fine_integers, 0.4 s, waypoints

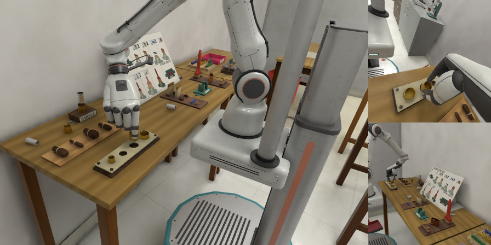R 368 253 73, -6 -7 -100, -67 74 -1, 13, tips 21 42 176, 22 89 178, 9 63 89, -14 60 80, -31 59 73. Base. Camera -89 844 535, 36 -79 -49, -89 -45 8
36779,25337,7313,10959,-28570,661,1348,2144,4162,17611,2152,8937,17840,942,6343,8930,-1441,6039,7993,-3101,5930,7275,0,0,0

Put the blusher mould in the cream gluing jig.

36431,25886,5853,10879,-28617,479,0,2162,5131,17448,2286,7959,17593,936,6345,8920,-1473,6081,7947,-3041,5921,7272,-8,6,1
